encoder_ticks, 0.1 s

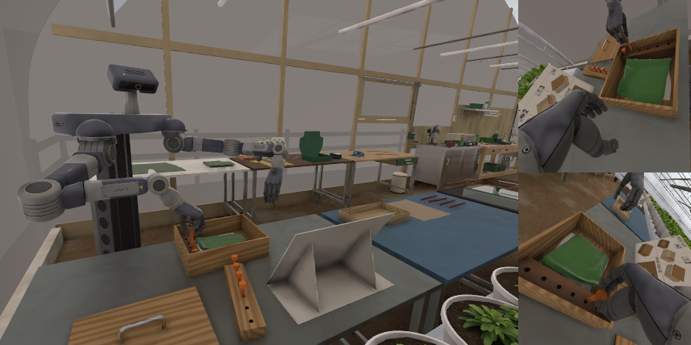R joints 60 72 -97 113 67 -54 6, 436 -123 138, 0 0 -100, 66 75 0, 13, tips 15 32 124, 24 62 125, 5 58 126, -10 43 56, -22 42 51. L joints 33 85 -81 38 117 -85 -81, 614 230 199, -1 0 -100, -9 100 0, 58, tips 15 -10 124, 21 -83 125, 4 -84 125, -13 -84 122, -28 -85 109. Torso joints 625. Base. Camera 1006 -855 589, -37 90 -23, 92 39 3
2734,2873,943,3331,2811,1438,2121,13,15,32,124,24,62,125,5,58,126,-10,43,56,-22,42,51,2424,3016,1121,2486,3376,1078,1129,58,15,-10,124,21,-83,125,4,-84,125,-13,-84,122,-28,-85,109,625,0,0,2048

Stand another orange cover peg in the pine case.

2738,2867,936,3325,2809,1443,2112,0,16,45,120,23,55,123,5,52,122,-10,43,56,-21,41,52,2424,3016,1121,2486,3376,1078,1129,59,15,-10,124,21,-83,125,4,-84,125,-13,-83,122,-28,-85,109,625,0,0,2048
